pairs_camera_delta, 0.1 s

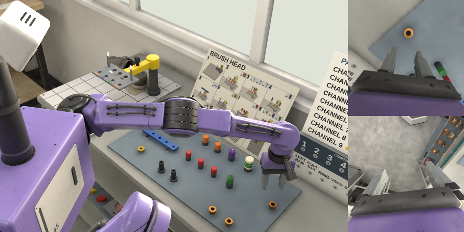R -48 321 677, 0 79 61, 21 -60 77, 94. L 317 221 1229, 0 79 61, -100 -1 1, 44. Base. Camera 1001, 0 -79 -61

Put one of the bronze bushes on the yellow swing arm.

R: position x=+0 y=+0 z=+0 | L: position x=+0 y=+2 z=-1 rotation rx=+0.0 ry=+0.1 rz=+0.1 | base forward=+0 left=+0 turn_left=+0.0
